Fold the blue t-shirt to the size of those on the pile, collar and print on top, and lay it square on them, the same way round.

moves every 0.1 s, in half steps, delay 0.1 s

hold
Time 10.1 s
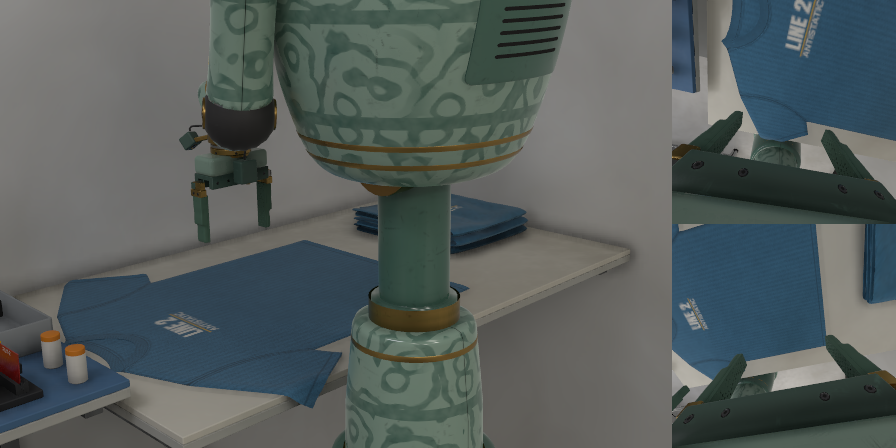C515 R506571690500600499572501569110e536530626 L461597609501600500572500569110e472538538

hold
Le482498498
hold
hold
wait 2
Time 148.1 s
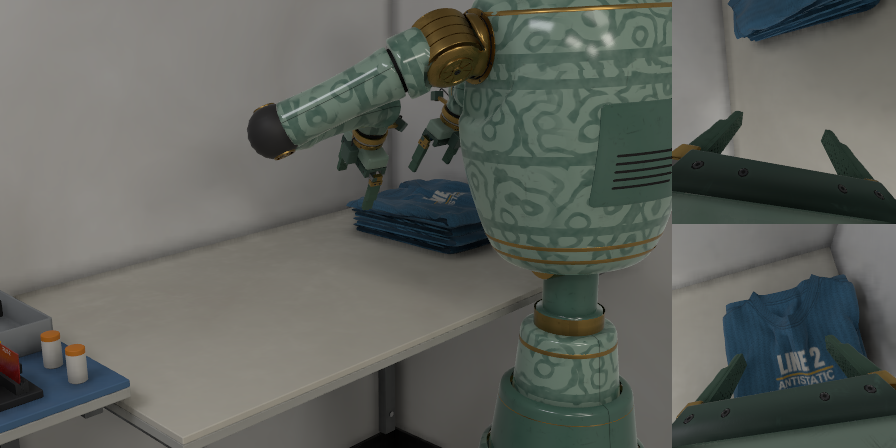C515 R555609792463585538573500569110e643572747 L510606722479585549541553426110e476561639

hold
hold
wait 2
Re493512491
Re485526476
R500500498e478534466
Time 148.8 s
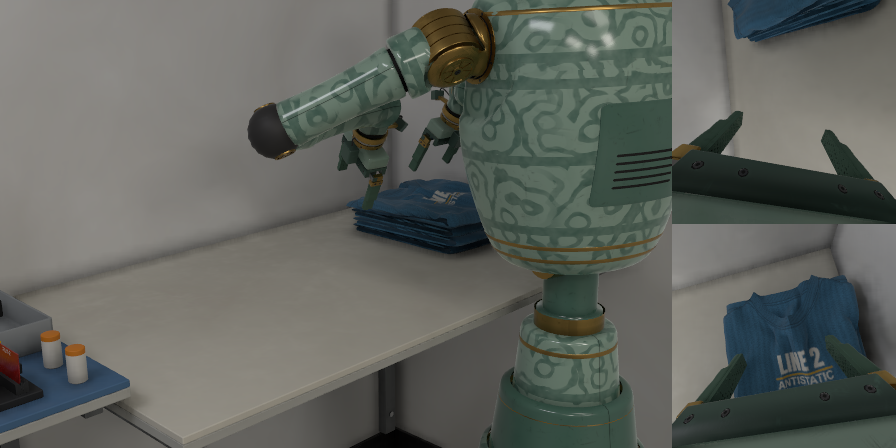C515 R555609792463585538572501569110e642575745 L510605723479585549541553426110e476561639

Re474534463
Re474532463
hold
hold
Re495504495
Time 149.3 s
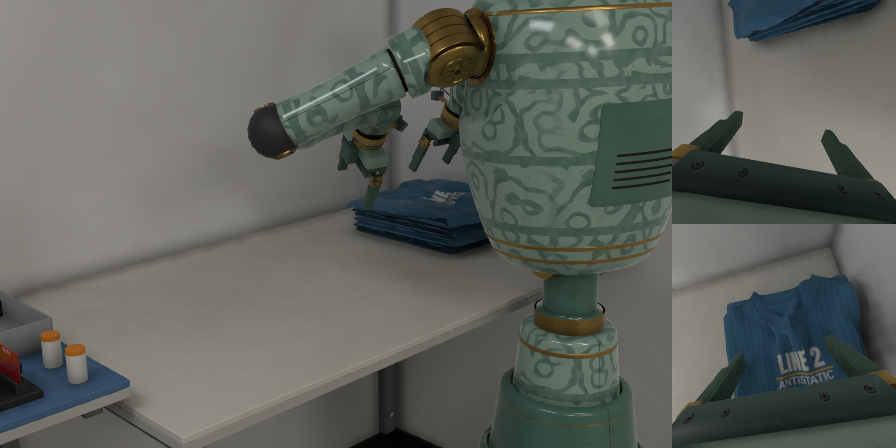C515 R555609792463585538572501569110e637581738 L510605722479585549541553426110e476561639

hold
hold
hold
B494501500
R502500500 B484504500
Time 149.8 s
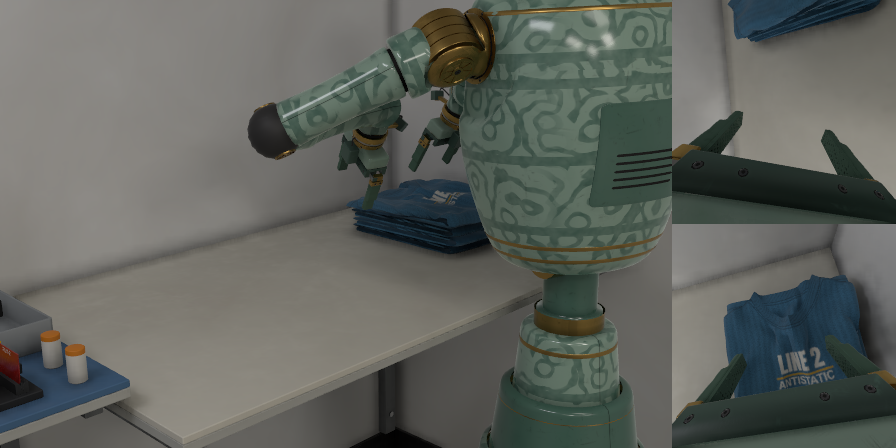C515 R555609791463585538572501569110e637582736 L510606722479585549541553425110e476561638

B473507500
B462509500
B452511499
B445513499
B442514499
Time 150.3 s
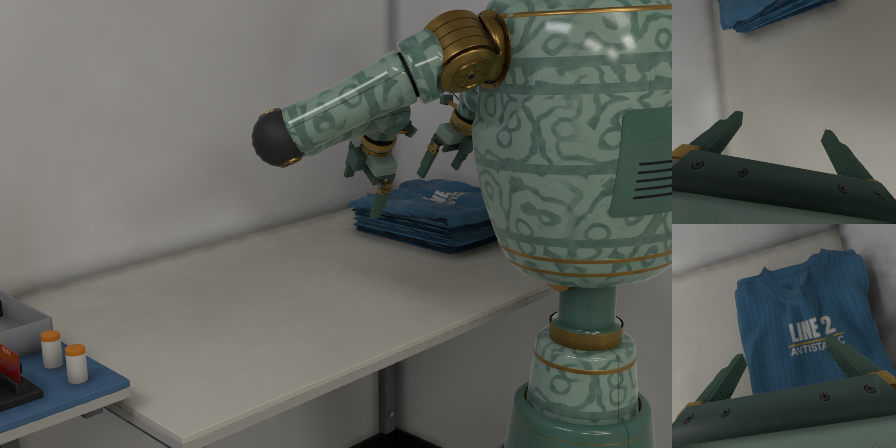C515 R560609769463585538573501569110e642582714 L515606700479585549541553425110e480561616

B440515499
B441514500
B444513500
B451512499
B460510499
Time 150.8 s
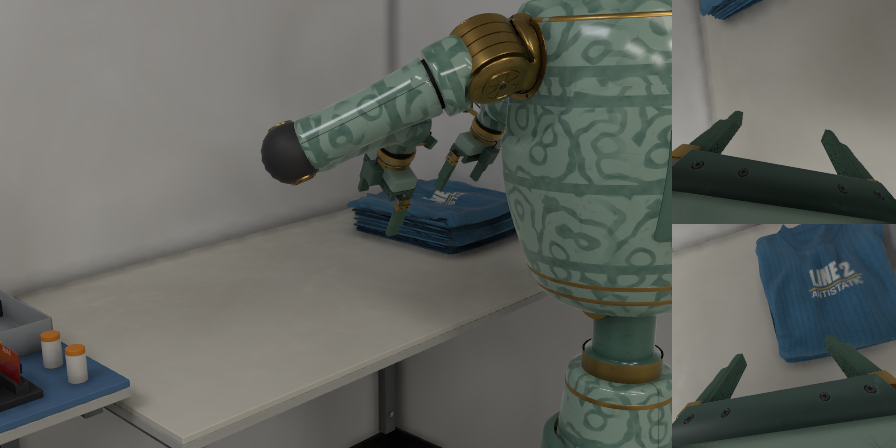C515 R566609737463585539573500569110e648582683 L521605668479585549540553426110e486561586

B470507500
B481504500
hold
hold
hold
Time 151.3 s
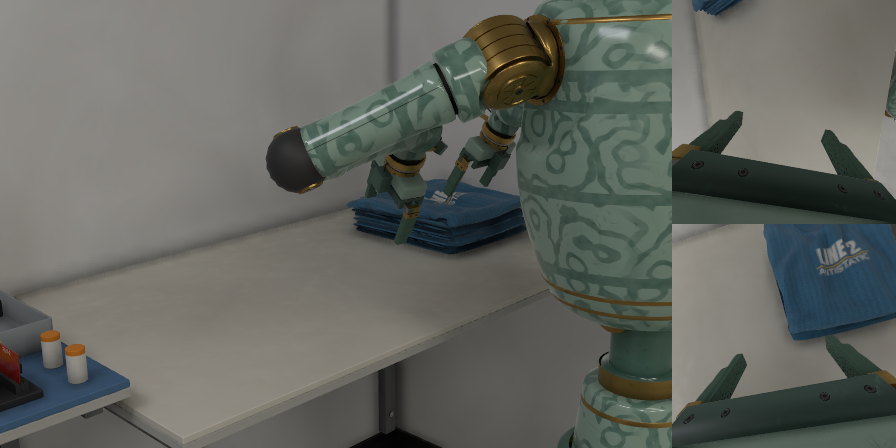C515 R568609729463585538573500569110e650582674 L523605660480585549540553425110e488561577

hold
hold
hold
hold
hold
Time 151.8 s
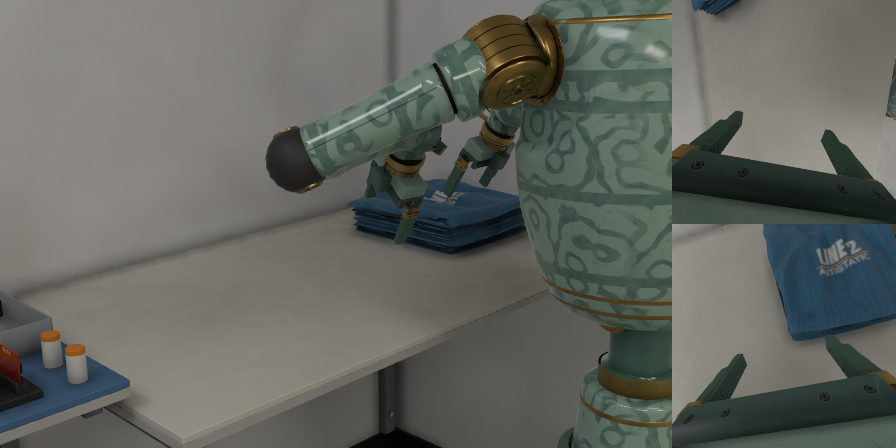C515 R568609729463585538573501569110e650582674 L523606660480585549540553425110e488561577

hold
hold
hold
hold
hold
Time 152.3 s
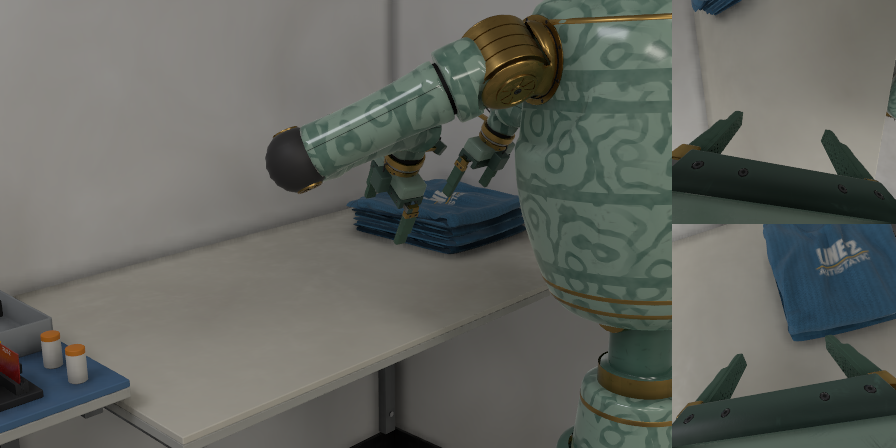C515 R568609729463585538573501569110e650582674 L523606660480585549540553425110e488561577

hold
hold
hold
hold
hold
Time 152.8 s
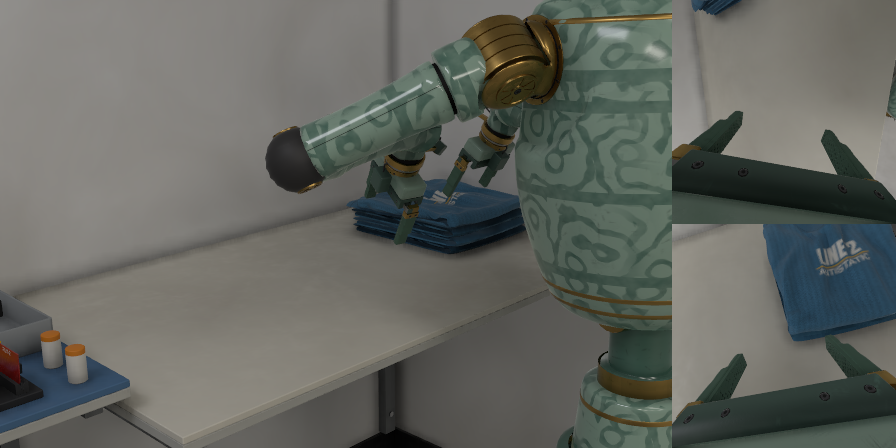C515 R568609729463585538573501569110e650582674 L523606660480585549540553425110e488561577

done
